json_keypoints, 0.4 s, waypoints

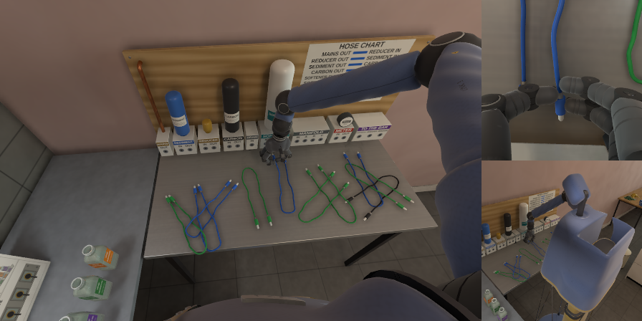R 773 -285 32, 5 0 -100, 8 100 0, 4, tips 0 -16 158, 15 6 160, -15 15 160. Base. Head -9 51. Camera 134 -19 882, 62 -9 -78, -16 -99 0
{"arm": {"points": [766.9, -284.3, 151.9, 772.3, -296.6, 32.1, 774.1, -273.1, 32.1], "thumb": [0.0, -15.7, 158.5], "index": [15.2, 6.3, 160.1], "middle": [-15.2, 14.5, 160.3]}, "base": [0.0, 0.0, 0.000], "head": [-0.157, 0.891]}

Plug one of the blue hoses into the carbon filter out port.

{"arm": {"points": [766.8, -283.4, 169.7, 772.4, -293.9, 49.9, 773.9, -273.9, 49.9], "thumb": [0.0, -7.7, 154.0], "index": [15.2, -0.7, 156.6], "middle": [-15.2, 7.0, 156.8]}, "base": [0.0, 0.6, 0.000], "head": [-0.156, 0.891]}
